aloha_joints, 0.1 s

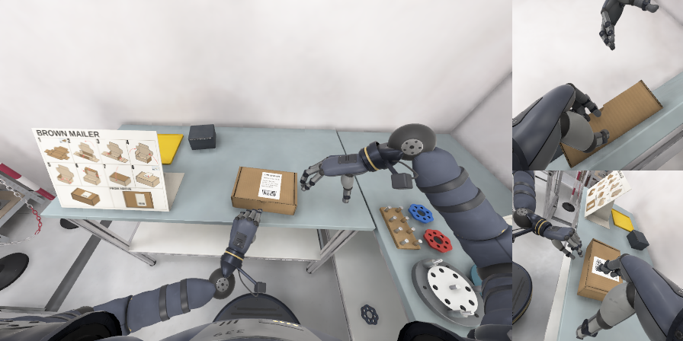R joints 33 51 -22 121 89 -85 -19, 414 -183 1048, -10 8 -99, 35 94 4, 96, tips 15 -12 123, 21 102 125, 4 106 126, -13 107 122, -28 103 103. L joints 5 31 -70 109 -93 -50 109, 410 -1 900, 81 -34 -48, -44 19 -88, 14, tips 15 -26 124, 15 -67 126, 7 -44 74, -10 -40 66, -21 -40 59. Torso joints 759. Base. Head 1 49. Camera 128 1 1468, 65 2 -76, 2 -100 0
[0.088, 0.547, -1.221, 1.902, -1.629, -0.876, 1.900, 0.14, 0.015, -0.026, 0.124, 0.015, -0.067, 0.126, 0.007, -0.044, 0.074, -0.010, -0.040, 0.066, -0.021, -0.040, 0.059, 0.571, 0.889, -0.386, 2.115, 1.556, -1.490, -0.324, 1.00, 0.015, -0.012, 0.123, 0.021, 0.102, 0.125, 0.004, 0.106, 0.126, -0.013, 0.107, 0.122, -0.028, 0.103, 0.103, 0.759, 0.000, 0.000, 0.000, 0.024, 0.857]

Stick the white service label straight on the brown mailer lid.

[0.121, 0.741, -1.204, 2.024, -1.553, -0.808, 1.960, 0.39, 0.015, -0.007, 0.124, 0.015, -0.087, 0.126, 0.007, -0.044, 0.074, -0.010, -0.040, 0.066, -0.021, -0.039, 0.059, 0.574, 0.887, -0.389, 2.113, 1.556, -1.493, -0.322, 1.00, 0.015, -0.012, 0.123, 0.021, 0.106, 0.124, 0.004, 0.106, 0.125, -0.013, 0.107, 0.122, -0.028, 0.105, 0.103, 0.759, 0.000, 0.000, 0.000, 0.024, 0.857]
